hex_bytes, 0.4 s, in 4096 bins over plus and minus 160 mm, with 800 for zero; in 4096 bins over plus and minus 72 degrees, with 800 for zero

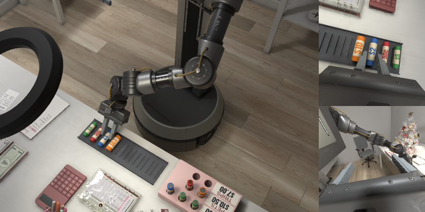R -144 842 1096, 73 10 -68, -68 -5 -74, 110. L -197 1180 695, -31 82 -48, -84 0 55, 28. Camera 1209, 0 82 57, 100 0 0

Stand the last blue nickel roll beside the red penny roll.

8008008008008008000007FF7FF82F8047FD800FFF
